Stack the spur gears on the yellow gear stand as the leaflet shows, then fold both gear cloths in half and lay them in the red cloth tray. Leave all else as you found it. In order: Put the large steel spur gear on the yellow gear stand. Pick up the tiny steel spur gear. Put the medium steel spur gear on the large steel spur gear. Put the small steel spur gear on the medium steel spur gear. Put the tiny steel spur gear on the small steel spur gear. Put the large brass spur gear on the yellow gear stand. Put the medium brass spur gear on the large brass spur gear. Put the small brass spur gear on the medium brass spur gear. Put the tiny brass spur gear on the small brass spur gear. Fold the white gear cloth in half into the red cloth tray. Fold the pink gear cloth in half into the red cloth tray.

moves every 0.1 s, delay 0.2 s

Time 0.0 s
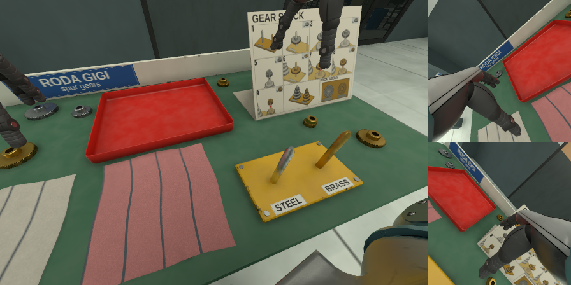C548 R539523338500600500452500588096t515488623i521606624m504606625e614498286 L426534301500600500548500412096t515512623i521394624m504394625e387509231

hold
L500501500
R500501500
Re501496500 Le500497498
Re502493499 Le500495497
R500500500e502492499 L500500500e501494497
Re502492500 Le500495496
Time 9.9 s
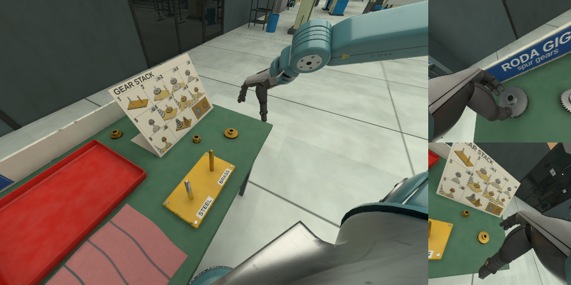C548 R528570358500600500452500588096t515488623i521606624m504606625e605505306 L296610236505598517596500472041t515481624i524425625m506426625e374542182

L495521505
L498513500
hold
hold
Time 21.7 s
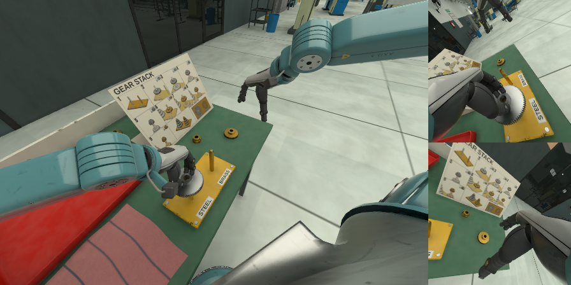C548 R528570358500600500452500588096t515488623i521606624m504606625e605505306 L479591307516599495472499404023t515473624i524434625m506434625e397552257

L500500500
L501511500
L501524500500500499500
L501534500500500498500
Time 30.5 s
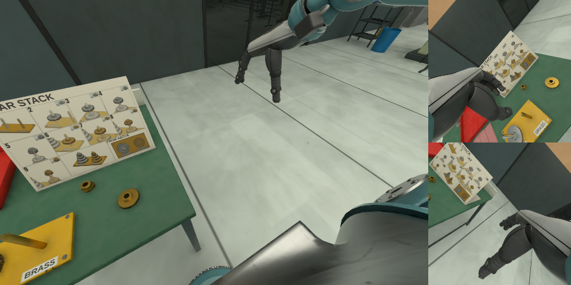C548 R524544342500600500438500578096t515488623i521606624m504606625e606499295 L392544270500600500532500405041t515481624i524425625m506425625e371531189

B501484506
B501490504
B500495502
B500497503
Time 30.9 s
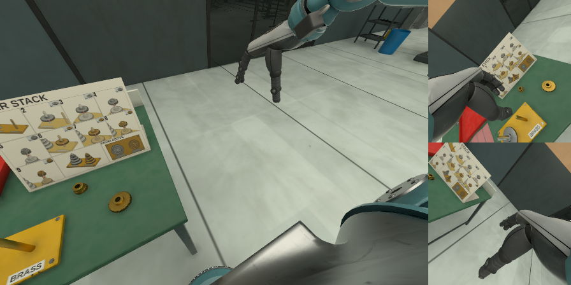C548 R524544342500600500438500578096t515488623i521606624m504606625e607499296 L392544270500600500532500405041t515481624i524425625m506425625e372531189

B500495508
B500490515
B500485522
B500481528
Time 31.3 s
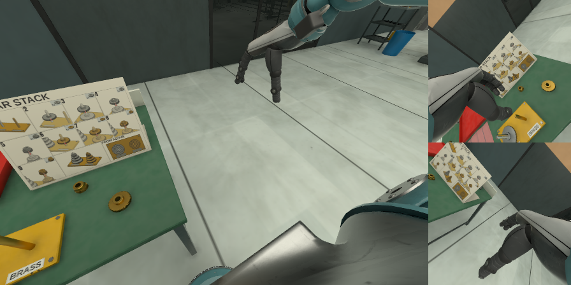C547 R524544342500600500438500578096t515488623i521606624m504606625e608499296 L393544270500600500532500405041t515481624i524425625m506425625e372531190

B501477534
B501473540
B501469546
B502465552
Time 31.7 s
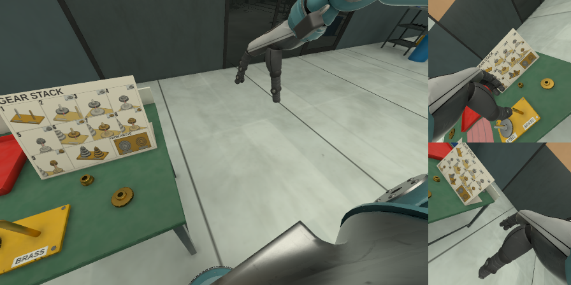C547 R524544342500600500438500578096t515488623i521606624m504606625e608499295 L392544270500600500532500405041t515481624i524425625m506425625e371531190

B502462557
B502460562
B503457566
B503454569
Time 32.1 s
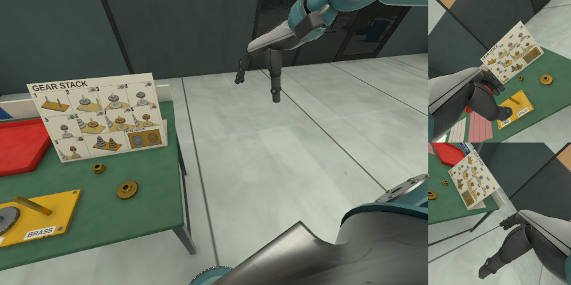C548 R524544342500600500438500578096t515488623i521606624m504606625e607499293 L392544270500600500532500405041t515481624i524425625m506425625e370531191

B503451572
B504450576
B504449578
B504447580
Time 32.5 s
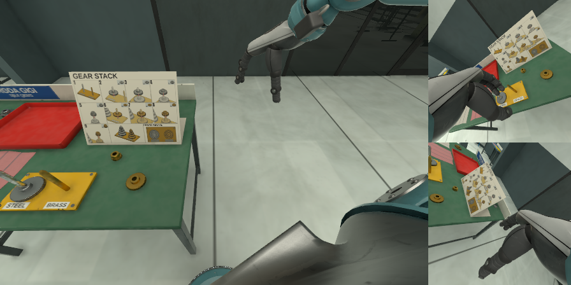C547 R524544342500600500438500578096t515488623i521606624m504606625e607499292 L392544270500600500532500405041t515481624i524425625m506425625e369531192

B504446581
B504446582
B504446582
B504446582
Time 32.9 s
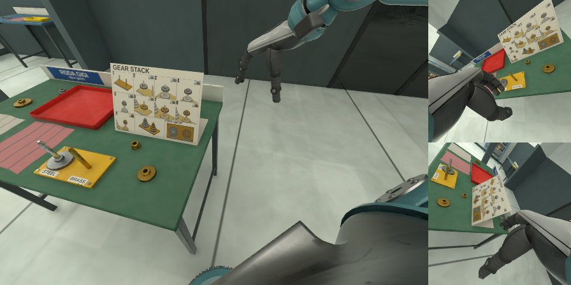C547 R524544342500600500438500578096t515488623i521606624m504606625e607499292 L392544270500600500532500405041t515481624i524425625m506425625e369531192

B504447581
B504448579
B504449577
B503450574
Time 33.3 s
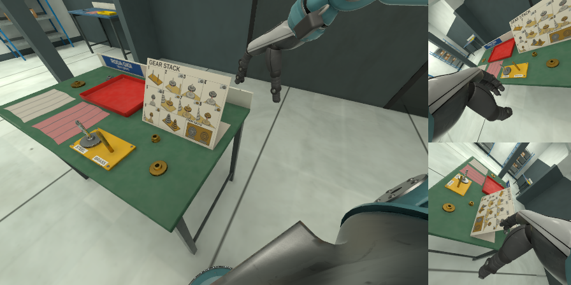C547 R524544342500600500438500578096t515488623i521606624m504606625e607499292 L392544270500600500532500405041t515481624i524425625m506425625e369531192

B503453571
B503455568
B502458564
B502461559
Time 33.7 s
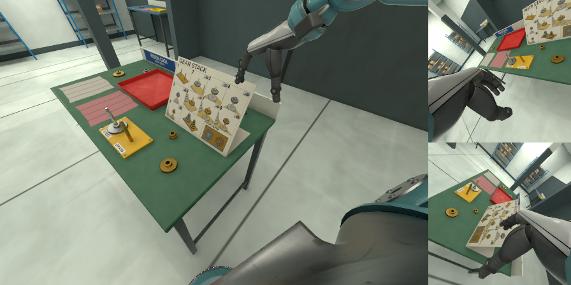C547 R524544342500600500438500578096t515488623i521606624m504606625e607499293 L392544270500600500532500405041t515481624i524425625m506425625e370531191

B502464554
B502467549
B501471544
B501475538
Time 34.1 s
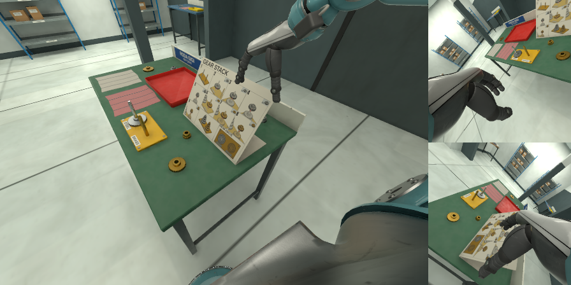C548 R524544342500600500438500578096t515488623i521606624m504606625e607499294 L392544270500600500532500405041t515481624i524425625m506425625e370531190

B500480531
B500484525
B500488519
B500492512
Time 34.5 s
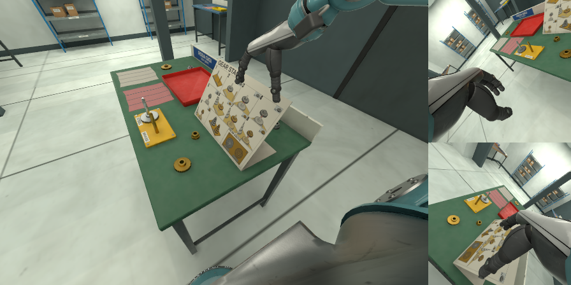C548 R524544342500600500438500578096t515488623i521606624m504606625e607499295 L392544270500600500532500405041t515481624i524425625m506425625e372531190

B500496505
B500496501
B500492499
B500484500
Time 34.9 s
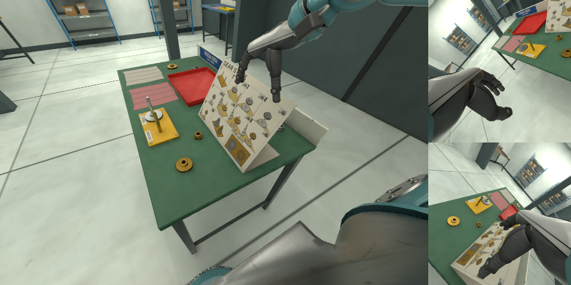C548 R524544342500600500438500578096t515488623i521606624m504606625e607499297 L392544270500600500532500405041t515481624i524425625m506425625e373531189

B500477500
B500470500
B500463500
B500457500
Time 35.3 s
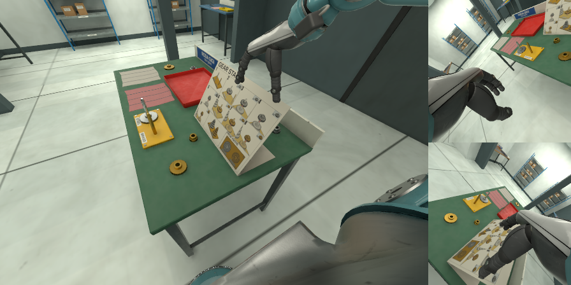C547 R524544342500600500438500578096t515488623i521606624m504606625e606499296 L393544270500600500532500405041t515481624i524425625m506425625e371531188

B500452500
B500447500
B500443500
B500439500
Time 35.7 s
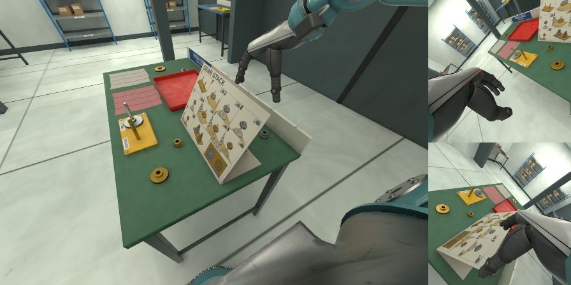C547 R524544342500600500438500578096t515488623i521606624m504606625e608499297 L392544270500600500532500405041t515481624i524425625m506425625e373531189

B500436500
B500433500
B500431500
B500430500
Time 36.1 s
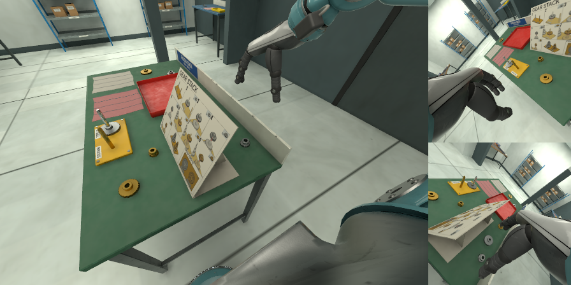C547 R524544342500600500438500578096t515488623i521606624m504606625e604499295 L392544270500600500532500405041t515481624i524425625m506425625e369531187

B500430499
B500431499
B500432500
B500433500
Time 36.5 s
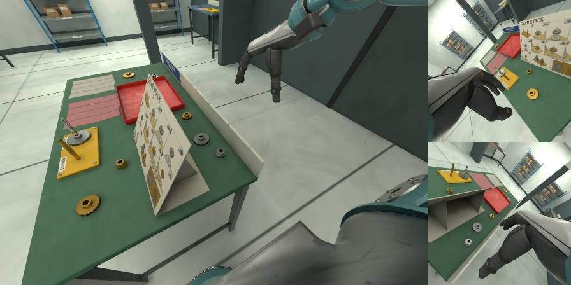C548 R524544342500600500438500578096t515488623i521606624m504606625e604499295 L392544270500600500532500405041t515481624i524425625m506425625e369531187

B500436500
B500439500
B500443500
B500448500
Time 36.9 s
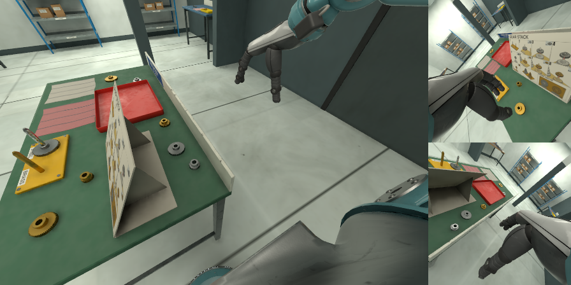C548 R524544342500600500438500578096t515488623i521606624m504606625e604499295 L392544270500600500532500405041t515481624i524425625m506425625e369531187

B500453500
B500459500
B500465500
B500471500
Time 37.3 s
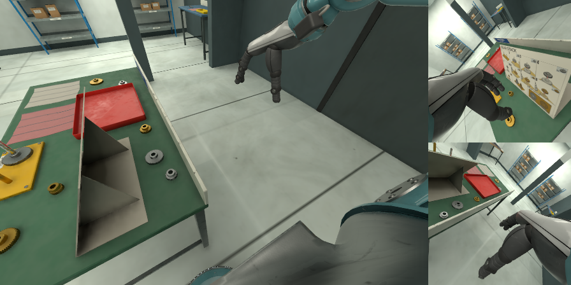C548 R524544342500600500438500578096t515488623i521606624m504606625e605499295 L392544270500600500532500405041t515481624i524425625m506425625e370531188

B500477500
B500484500
B500492500
B500495502
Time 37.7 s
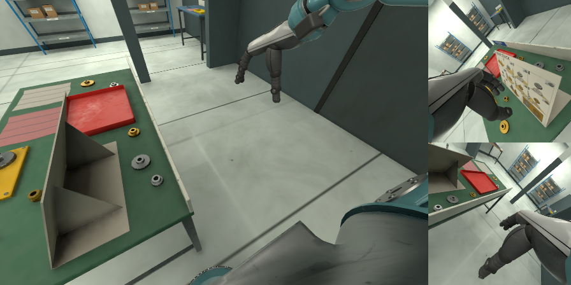C548 R524544342500600500438500578096t515488623i521606624m504606625e606499296 L392544270500600500532500405041t515481624i524425625m506425625e372531188

B500489511
B500476524
B500463536
B500452546
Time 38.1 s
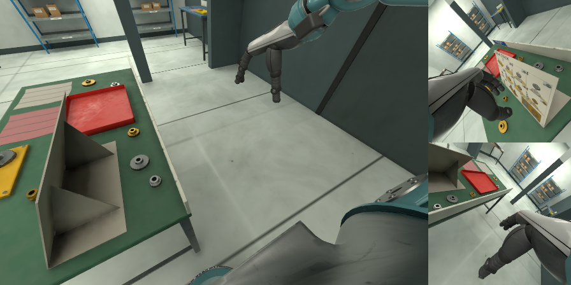C547 R524544342500600500438500578096t515488623i521606624m504606625e608499295 L393545270501600500532500405041t515481624i524425625m506425625e372531190

B501445553
B501440557
B501439559
B502441558
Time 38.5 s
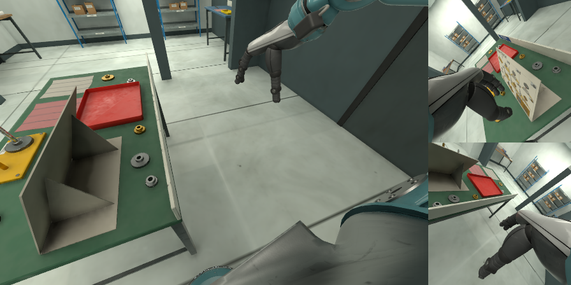C547 R524544342500600500438500578096t515488623i521606624m504606625e606499293 L392544270500600500532500405041t515481624i524425625m506425625e369531191

B502447553
B501455545
B500465535
B500476523
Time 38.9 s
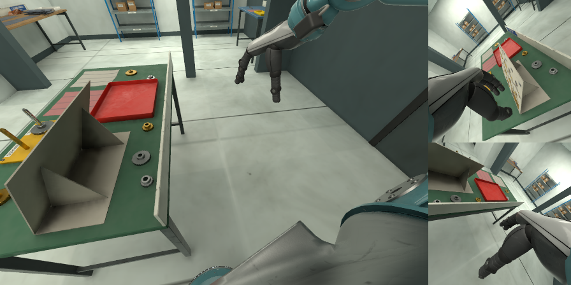C548 R524544342500600500438500578096t515488623i521606624m504606625e606499294 L392544270500600500532500405041t515481624i524425625m506425625e370531190

B500489510
hold
hold
hold
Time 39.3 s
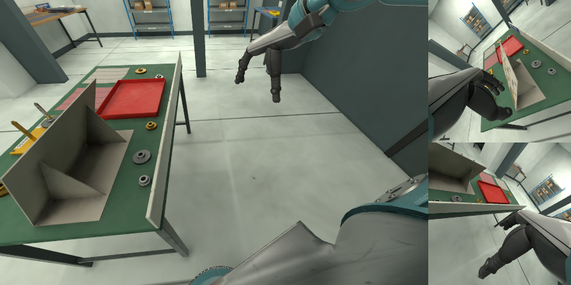C548 R524544342500600500437500578096t515488623i521606624m504606625e607499296 L392544270500600500532500405041t515481624i524425625m506425625e372531188

hold
hold
hold
hold
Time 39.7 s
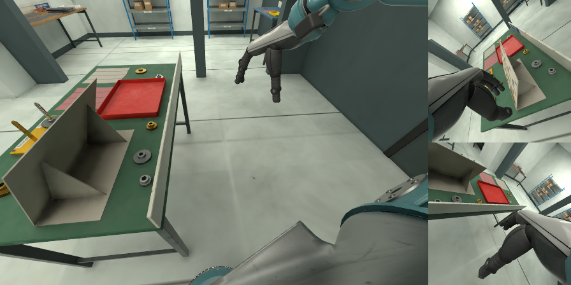C548 R524544342500600500438500578096t515488623i521606624m504606625e607499297 L392544270500600500532500405041t515481624i524425625m506425625e373531189

hold
Ri501500500m501500500
Ri502500500
Ri502500500m502500500
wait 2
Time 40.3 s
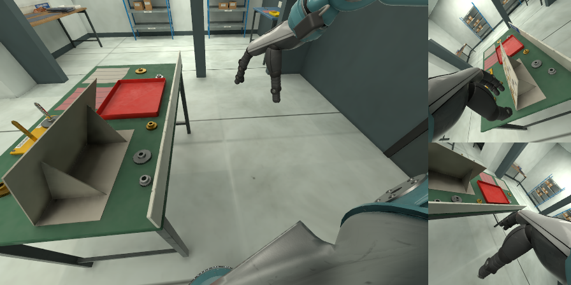C548 R524544342500600500438500578096t515488623i523605624m505606625e607499297 L392544270500600500532500405041t515481624i524425625m506425625e373531189

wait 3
R501500501
R503500503499502501500
R506501506499504503500
R510502509498506505500
R513503511497509506500
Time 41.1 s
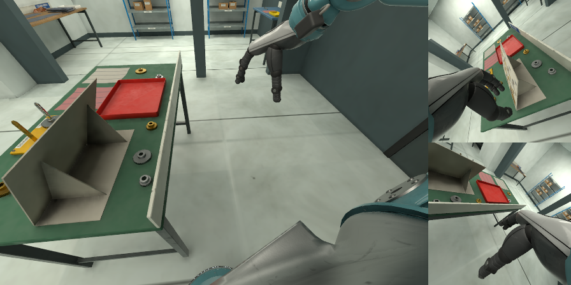C548 R525544343499600499439500579096t515488623i523606624m506606625e608500297 L392544270500600500532500405041t515481624i524425625m506425625e373531189

R515505514496511508500
R516508516495512509500
R516512517493512510500
R514517517491513511500
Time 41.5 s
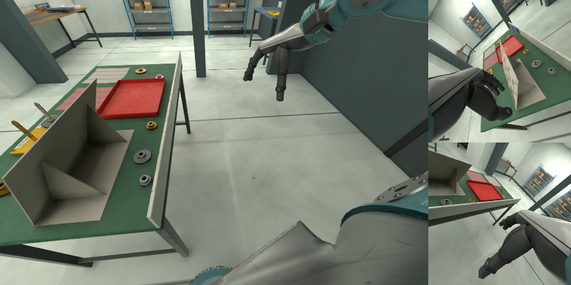C547 R530546348487599495451498587096t515488623i523606624m506606625e612508297 L392544270500600500532500405041t515481624i524425625m506425625e373531189

R509522516490512511500
R502527515489511511500e500543512
R493531514487510510500e495544517
R482533512486508510500e486546521
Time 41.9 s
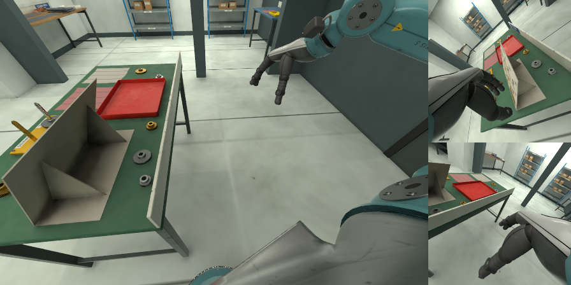C548 R534554355469594485467505594096t515488623i523606624m506606625e616525300 L392544270500600500532500405041t515481624i524425625m506425625e373531189

R471534508486506508500e478546525
R461534504486504506500e470543528
R450530500487501504500e461537531
R441526495489499501500e454529532
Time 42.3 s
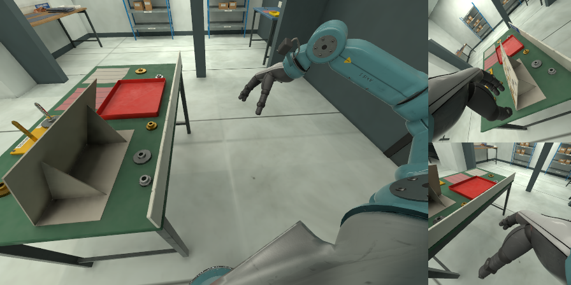C548 R524568359455584470476521595096t515488623i523606624m506606625e610545308 L392544270500600500532500405041t515481624i524425625m506425625e373531189

R434521489491497498500e448521532
R431516484494495495500e443512531
R431512480497494493500e440504528
R434507476501494491500e439495524
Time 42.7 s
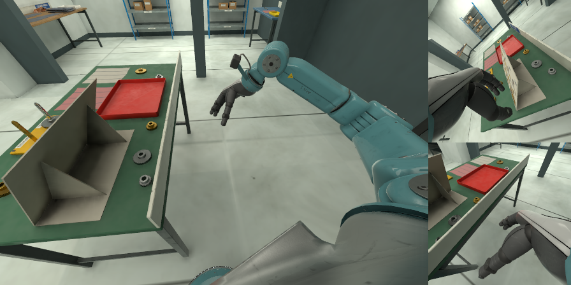C548 R498578355456578455473536589096t515488623i523606624m506606625e591558322 L392544270500600500532500405041t515481624i524425625m506425625e373531189

R438503474505494490500e439488519
R443499474508494489500e440482514
R450498475510495489500e442477509
R456496477513496489500e447474504
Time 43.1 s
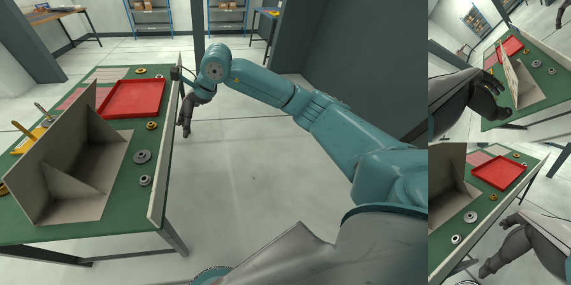C548 R471581344472584454470538588096t515488623i523606624m506606625e564557333 L392544270500600500532500405041t515481624i524425625m506425625e373531189

R463495480515497490500e452472500
R469494483515498491500e457474496
R474493486515498492500e462476493
R478493489515499494500e467477492
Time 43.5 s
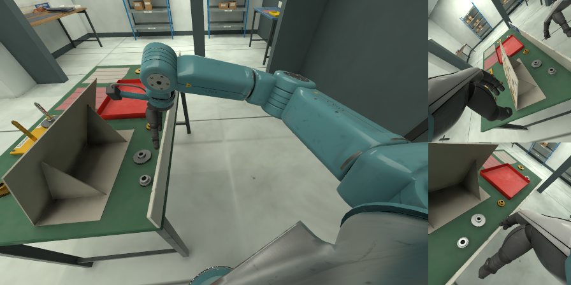C548 R455580336487594468471527592096t515488623i523606624m506606625e540546335 L393544270500600500532500405041t515481624i524425625m506425625e373531189

R483493492514500495500e474479492
R487493494512500496500e479483492
R491494496509500497500e485487493
R494496497506499499500e490491495
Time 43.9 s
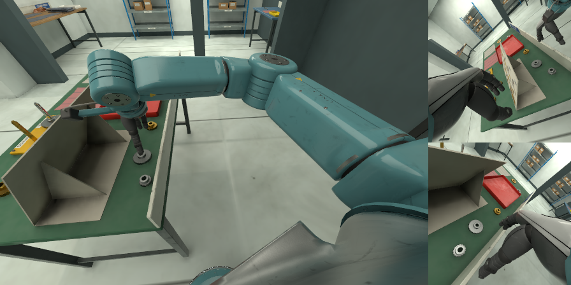C548 R445577332498600492471507596096t515488623i523606624m506606625e525536331 L393544270500600500532500405041t515481624i524425625m506425625e373531189

R497498498504499499500
hold
R499500500500500500500
hold
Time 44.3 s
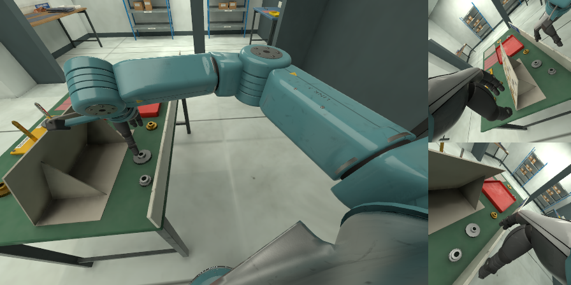C548 R443576331500600500471500596096t515488623i523606624m506606625e520532329 L392545270500600500532500405041t515481624i524425625m506425625e373531189

hold
R499516496500501500500t500503501i500494501m500497500
R497532492500502500500t500508501i500488501m500491500
R495542490500502500500t500511501i500486501m500488500
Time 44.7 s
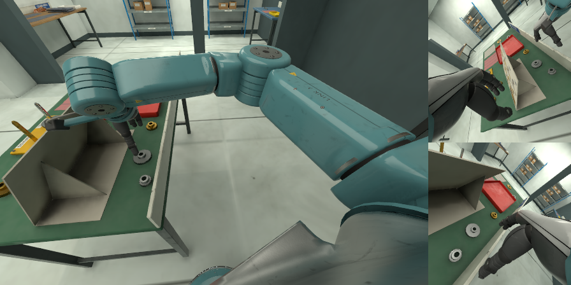C548 R442576331500600500471500596096t515488623i523605624m506606625e520532329 L392545270500600500532500405041t515481624i524425625m506425625e373531189

R494547489500502501500t500512500i501488500m500488500
R494549488500502501500t500511500i501489500m500488500
R495547489500502500500t500512500i500489500m500488500
R496539491500502500500t500513500i500489500m500488500
